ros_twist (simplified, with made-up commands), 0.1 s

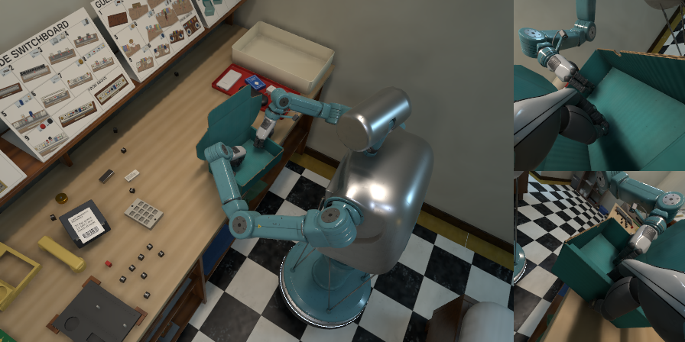R 508 -129 824, -1 -7 -100, 20 98 -7, 4, tips 15 38 123, 19 55 123, 4 57 121. L 555 20 817, 10 -10 -99, 19 98 -8, 0, tips 15 -43 123, 21 -49 125, 7 -47 124. Base. Camera 121 792 2017, 23 -53 -81, -86 -50 8

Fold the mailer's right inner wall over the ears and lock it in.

right_twist: {linear: {x: 0.004, y: -0.007, z: -0.002}, angular: {x: -0.07, y: -0.02, z: 0.00}}
right_gripper: {position: 0.000}
right_thumb: {thumb_x: 0.000, thumb_y: 0.012, thumb_z: -0.010}
right_index: {index_x: 0.003, index_y: 0.010, index_z: 0.009}
right_middle: {middle_x: -0.002, middle_y: 0.008, middle_z: 0.010}
left_twist: {linear: {x: 0.000, y: 0.000, z: 0.000}, angular: {x: 0.00, y: 0.00, z: 0.00}}
left_gripper: {position: 0.000}
left_thumb: {thumb_x: 0.000, thumb_y: 0.000, thumb_z: 0.000}
left_index: {index_x: 0.000, index_y: 0.000, index_z: 0.000}
left_middle: {middle_x: 0.000, middle_y: 0.000, middle_z: 0.000}
cmd_vel: {linear: {x: 0.000, y: 0.000}, angular: {z: 0.00}}
